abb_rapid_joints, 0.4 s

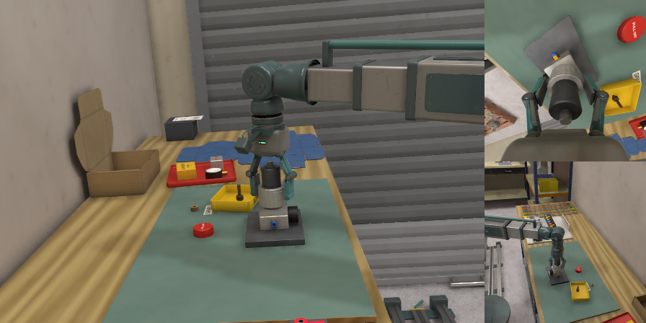R joints 29 93 72 72 0 -92 89, 579 -291 97, 0 0 -100, 88 -47 0, 65. Torso joints 668. Camera 557 742 447, 7 -96 -26, -100 -5 -8
MoveAbsJ [28.8,92.6,71.8,71.8,-0.1,-92.4,89.4], vmax, fine, tool0;
g_MoveTo 64.8;
Set_torso [667.7];

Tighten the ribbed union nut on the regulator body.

MoveAbsJ [28.8,92.6,72.7,72.8,0.0,-92.9,27.4], vmax, fine, tool0;
